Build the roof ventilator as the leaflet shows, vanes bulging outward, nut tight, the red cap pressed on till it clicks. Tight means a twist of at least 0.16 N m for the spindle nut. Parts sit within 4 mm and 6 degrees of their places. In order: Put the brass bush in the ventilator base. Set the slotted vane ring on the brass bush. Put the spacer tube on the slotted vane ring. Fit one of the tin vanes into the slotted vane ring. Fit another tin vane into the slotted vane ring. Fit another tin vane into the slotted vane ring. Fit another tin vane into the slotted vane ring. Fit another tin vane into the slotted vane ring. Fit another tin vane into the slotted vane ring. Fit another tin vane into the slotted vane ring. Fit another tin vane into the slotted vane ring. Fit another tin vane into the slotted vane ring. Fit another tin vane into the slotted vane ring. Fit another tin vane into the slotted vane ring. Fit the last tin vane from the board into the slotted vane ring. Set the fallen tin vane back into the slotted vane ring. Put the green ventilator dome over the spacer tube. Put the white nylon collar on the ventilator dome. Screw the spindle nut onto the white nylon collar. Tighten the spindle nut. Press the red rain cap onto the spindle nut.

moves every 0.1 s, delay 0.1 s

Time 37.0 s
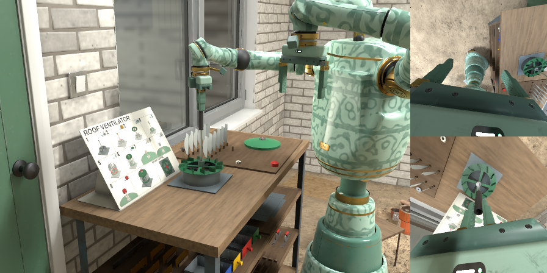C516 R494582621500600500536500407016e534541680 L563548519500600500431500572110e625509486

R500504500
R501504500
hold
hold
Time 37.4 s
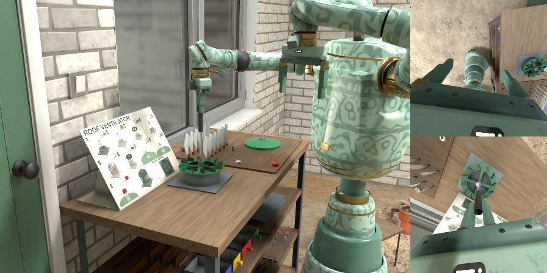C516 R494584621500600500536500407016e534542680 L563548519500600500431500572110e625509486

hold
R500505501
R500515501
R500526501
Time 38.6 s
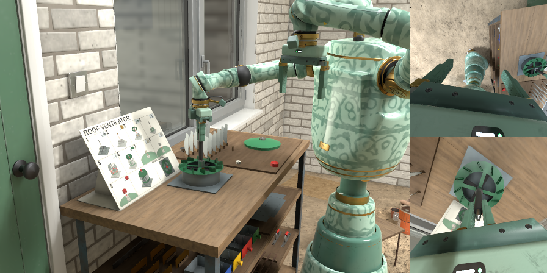C516 R494612621500600500537500407016e536558680 L563548519500600500431500572110e625509486

hold
hold
hold
R501501500500501500519
R501499500
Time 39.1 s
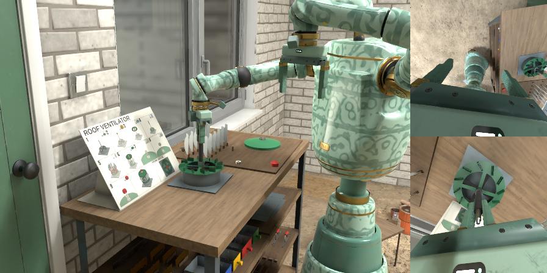C516 R494613621500600500537500407016e536559680 L563548519500600500431500572110e625509486

R500490501500500500500
R500479501500498500487
R504477504500493499500
R507482509501485499500
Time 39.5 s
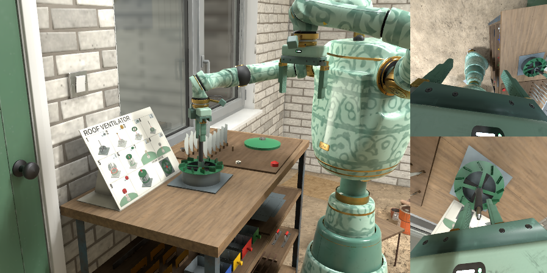C516 R494609621500600500537500407030e536556681 L563548519500600500431500572110e625509486

R509496518502474498500
R509508526502464497500
R502514536501460498500
R494513544500458499500
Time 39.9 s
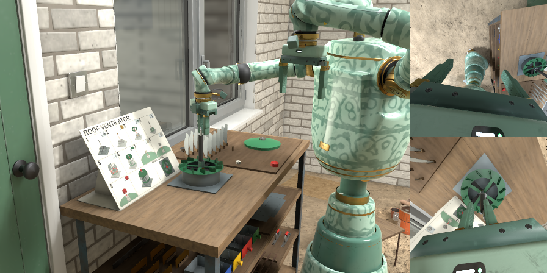C516 R497608630502600502572500431022e538558690 L563548519500600500431500572110e625509486

R487511549500458500500
R484510552499458500500
R486511550499458500500
R488512548499458500500
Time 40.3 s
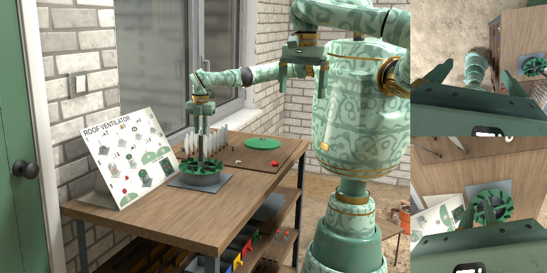C516 R491612650500600501599500484022e544563701 L563548519500600500431500572110e625509486

R488511547500459500500
R488509545500461499500
R493509536500471499500
R498509525500481500500
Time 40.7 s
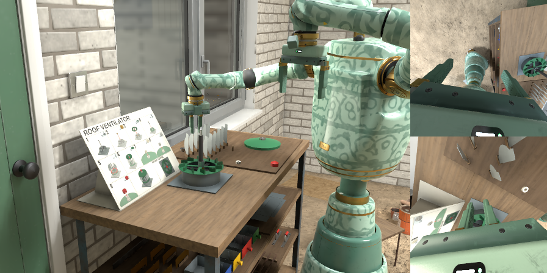C516 R486617669500600500592500539022e548565708 L563548519500600500431500572110e626509486

R501505512500491501500
R501501504
hold
R500500499500500500500
